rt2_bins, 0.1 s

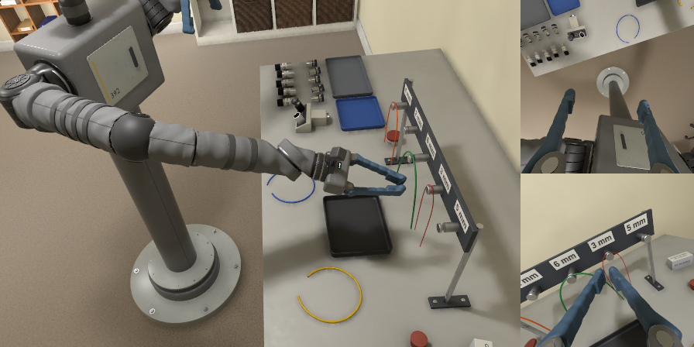R 891 -28 1043, 94 26 -22, 21 -95 -22, 8. L 303 155 1275, 0 0 -100, 2 -100 0, 124. Camera 969 -689 1752, -39 58 -71, 88 46 -11

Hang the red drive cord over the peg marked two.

0 131 130 128 128 128 128 236 128 128 128 128 128 128 0
